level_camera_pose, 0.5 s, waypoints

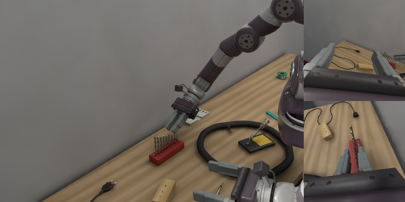R 33 689 1085, -60 55 -59, -70 -1 71, 22. L 96 545 615, -88 7 47, 47 -7 88, 94. Camera 796, -3 46 89, 100 7 0
R508672521440555441430499571022 L524636404412507547547493588094

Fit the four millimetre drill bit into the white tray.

R508677521440554441430499571022
